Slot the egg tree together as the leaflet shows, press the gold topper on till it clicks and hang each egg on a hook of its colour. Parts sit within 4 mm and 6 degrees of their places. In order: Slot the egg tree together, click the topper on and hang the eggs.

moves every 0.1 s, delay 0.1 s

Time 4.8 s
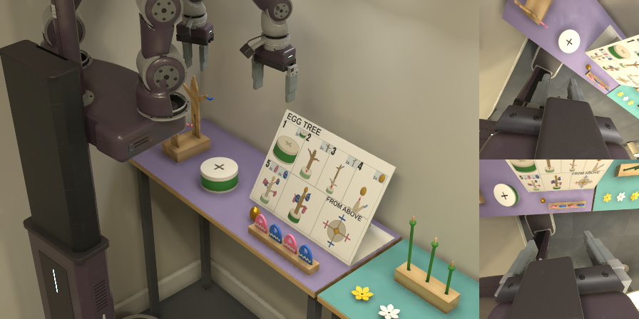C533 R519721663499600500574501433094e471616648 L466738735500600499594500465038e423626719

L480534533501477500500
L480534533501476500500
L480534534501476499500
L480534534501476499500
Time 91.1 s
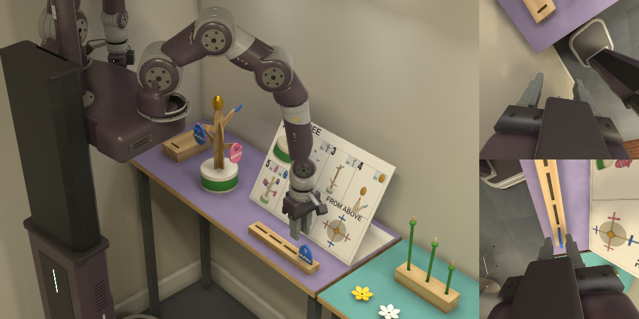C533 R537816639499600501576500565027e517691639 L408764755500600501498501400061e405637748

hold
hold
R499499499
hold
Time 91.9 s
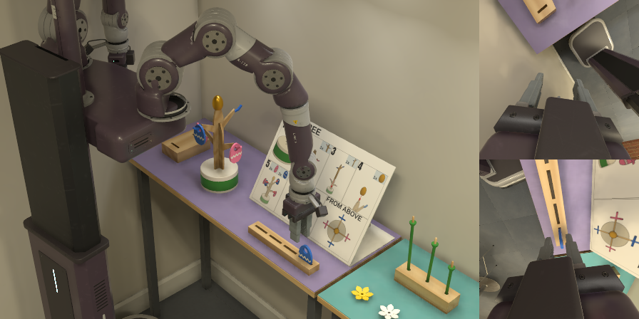C533 R537817639499600501576500565027e517693639 L408764755500600501498501400061e405637749

R500522500500500499493
R499520499
R498513499
R499506500
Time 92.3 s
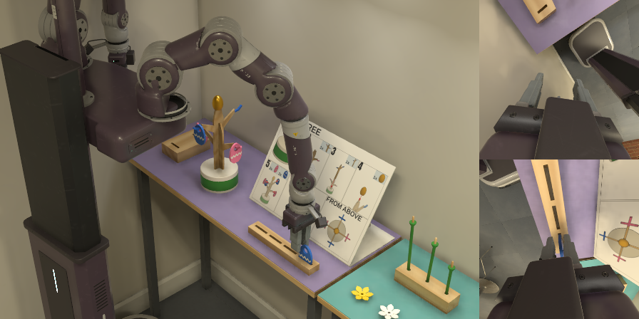C533 R538826639499600501576500565020e518701639 L408764755500600501498501400061e405637748

hold
hold
R499498500500500500480
hold
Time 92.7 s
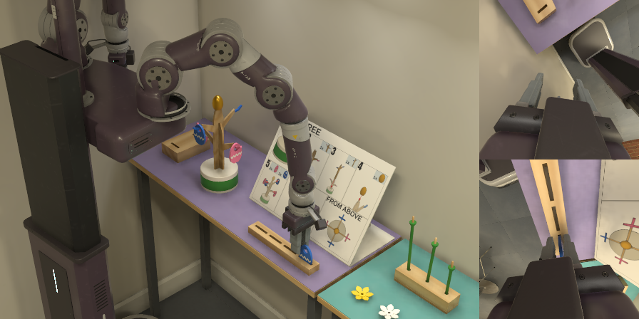C533 R537827639500600500576500565020e518703639 L408764755500600501498501400061e405637749

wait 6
R498499500
hold
hold
hold
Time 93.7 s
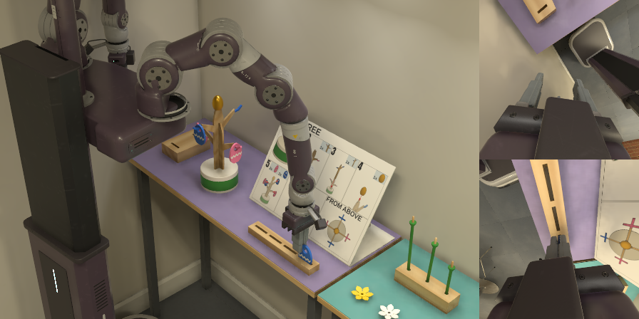C533 R537827639499600500576500565005e518703639 L408764755500600501498501400061e405637749

R499492500
R499485501
R497479507
R494476515
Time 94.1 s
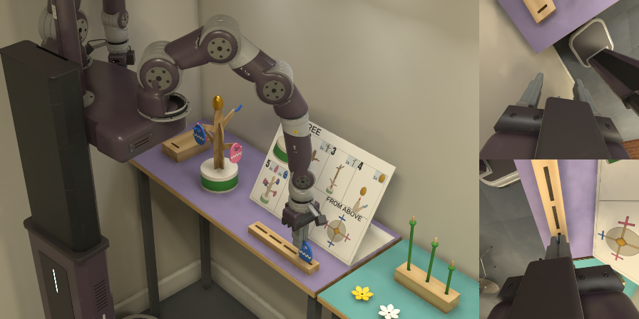C533 R537823639500600500576500565005e518700639 L408764755500600501498501400061e405637749

R490474528
R486473540
R484472546
R483471547
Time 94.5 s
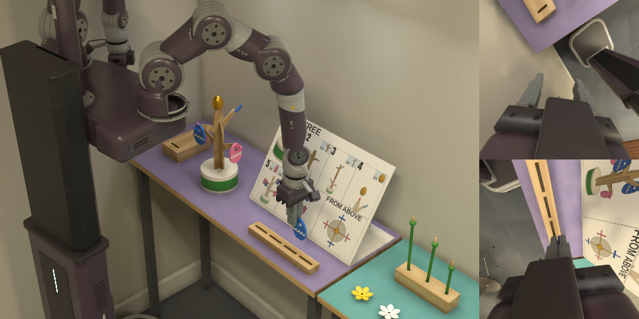C533 R533812653500600500576500565005e516689648 L408764755500600501498501400061e405637749

R484472548
R485473549
R485474549
R486475550501499501500
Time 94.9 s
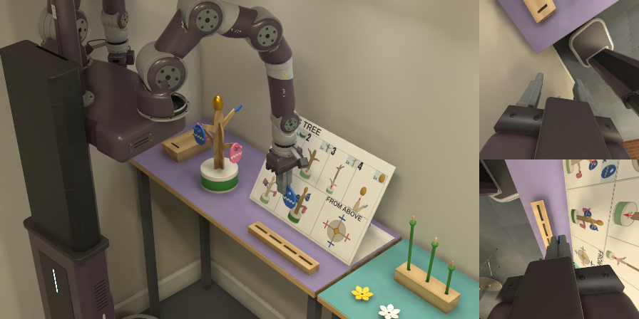C533 R527800673500600500576500565005e510677664 L408764755500600501498501400061e405637749

R487476551
R489477552
R489478553
R490478553501499501500
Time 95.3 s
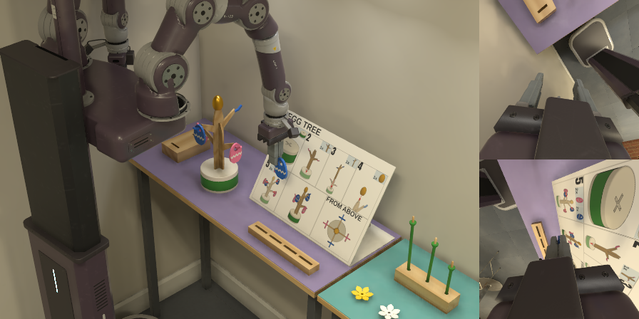C533 R522790695500600500575500566005e502669678 L408764755500600501498501400061e405637749

R490479553
R491480553501499501500
R491481554
R490483553501499501500
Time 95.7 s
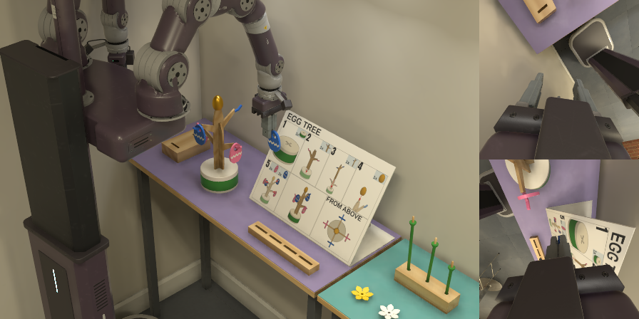C533 R518782718500600500574500567005e495666689 L408764755500600501498501400061e405637749

R488484554501499500500
R486486554501499500500
R481489553
R477494551501499500500
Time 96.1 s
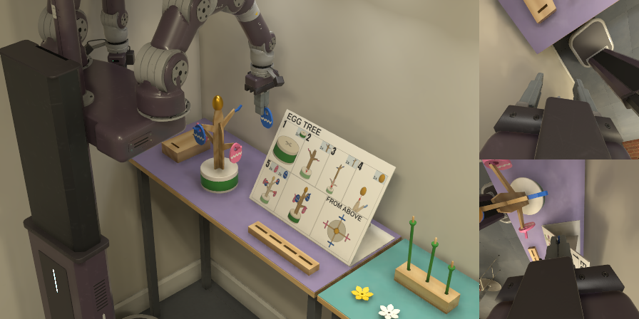C533 R513776741500600500573500568005e489667699 L408764755500600501498501400061e405637748

R473501544
R471506535
R475508521
R483507510
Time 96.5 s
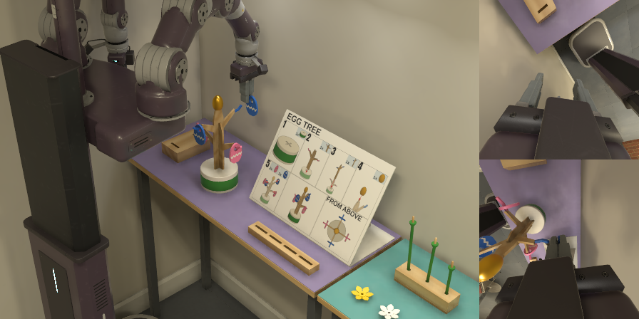C533 R502777758500600500573500568005e482675708 L408765755500600501498501400061e405637748

R492504503
hold
hold
hold
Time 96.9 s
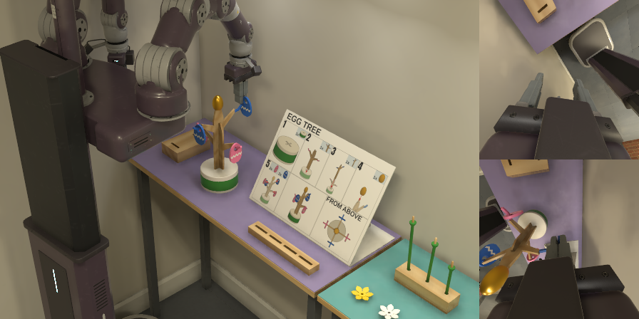C533 R499779760500600500573500568005e479677710 L408764755500600501498501400061e405637748

hold
hold
hold
hold
R500499498
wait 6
R496501496500499501500
R492502493499498501500
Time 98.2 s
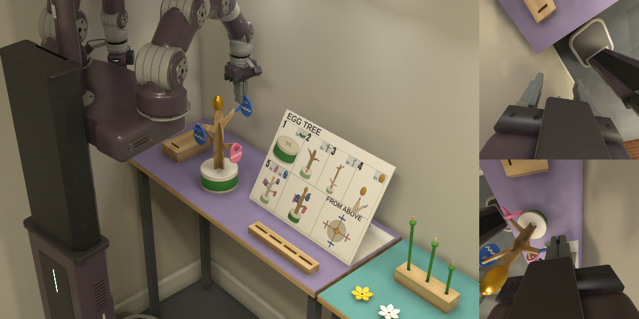C533 R499779760500600500573500568005e479677710 L408764755500600500498500400061e405637748

R490503491499498500500
R491504491
R492505492
R492505491
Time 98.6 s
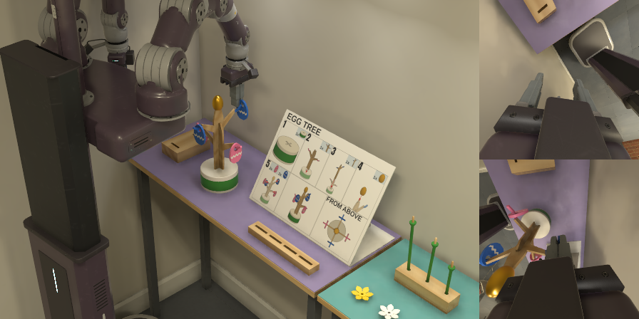C533 R495780757499600500571501570005e478676709 L408764755500600500498500400061e405637748

R492505491
R492504491
R494504493
R496503495
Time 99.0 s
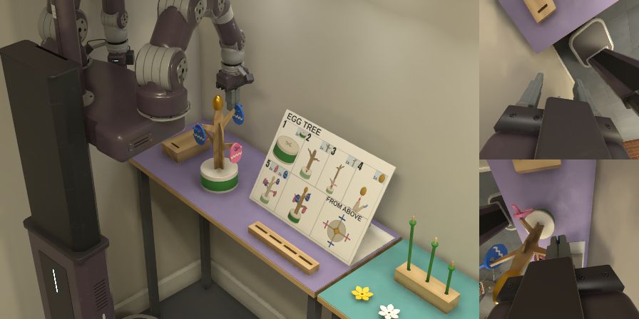C533 R492783754499600499571501570005e476675709 L408765755500600500498500400061e405637748

hold
hold
hold
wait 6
R500499499500500500511
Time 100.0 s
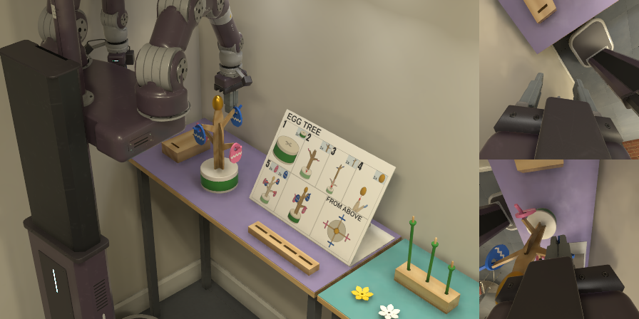C533 R491784753499600499571501570005e476675709 L408764755500600500498500400061e405637748

hold
hold
hold
hold
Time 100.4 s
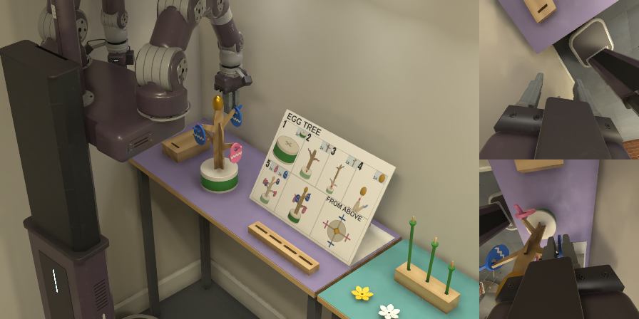C533 R491784753499600499571501570016e476675709 L408764755500600500498500400061e405637748

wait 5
R498493500
R496486502500500500513
R499476502
R504468498501500500521
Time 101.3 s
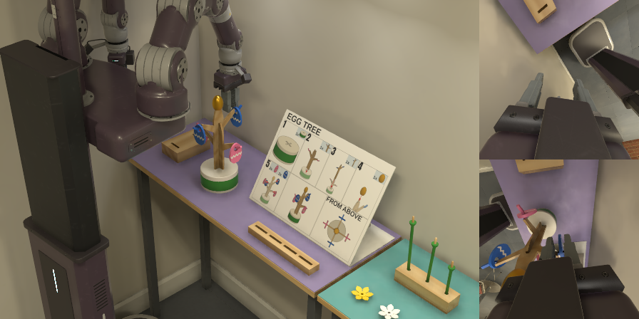C533 R490781754499600499571501570030e475673709 L408764755500600500498500400061e405637748

R512463490501502500500
R519463481500504500508
R524469469500506500500
R527476459500508500500
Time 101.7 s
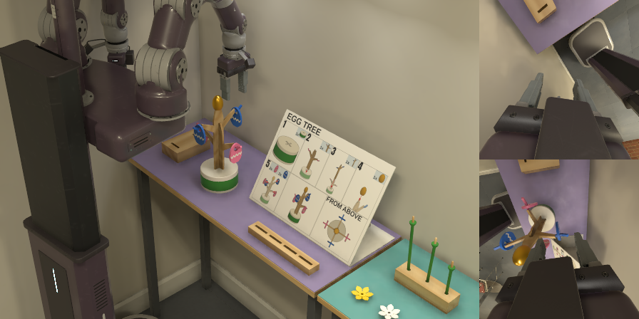C533 R495767750500600501573500568059e477661703 L408765755500600500498500400061e405637748

R526483453499509500500
R525487450499510500500
R525489449499511500500
R524491450499511500500
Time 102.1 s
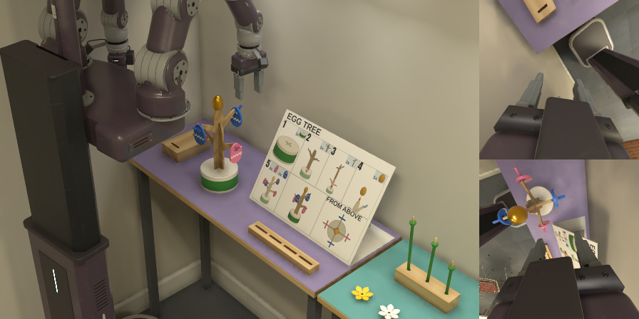C533 R506759732500600501582500558059e482650691 L408764755500600500498500400061e405637748

R522492453499510499500
R520492458499509499500
R514494468499506500500
R508496480499504500500
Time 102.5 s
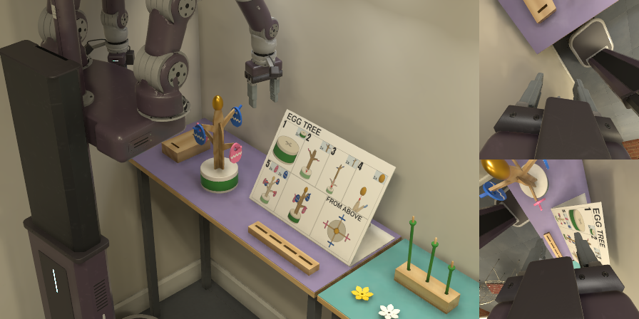C533 R515755712500600501589499545059e486644679 L408764755500600500498500400061e405637748

R504498490
hold
hold
hold
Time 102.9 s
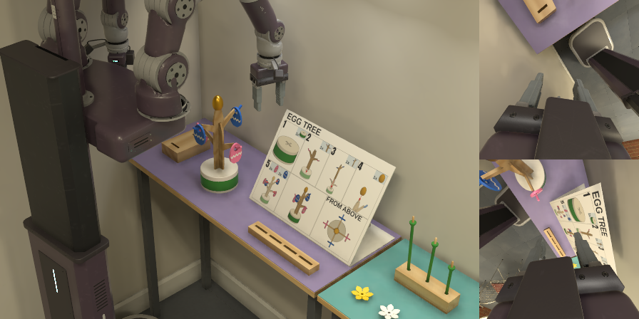C533 R518754707500600501591500542059e487643676 L408764755500600500498500400061e405637748

hold
hold
hold
hold
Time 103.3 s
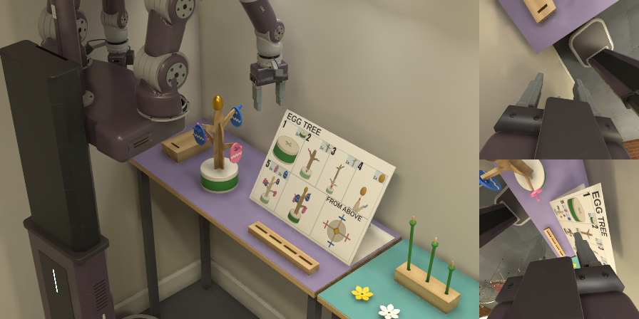C533 R518754707500600501591500542059e487643676 L408764755500600501498501400061e405637748

hold
hold
hold
hold
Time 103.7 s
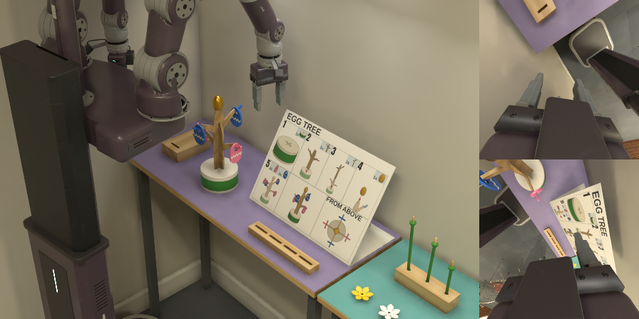C533 R518754707500600500591500542059e487643676 L408764755500600501498501400061e405637749

done
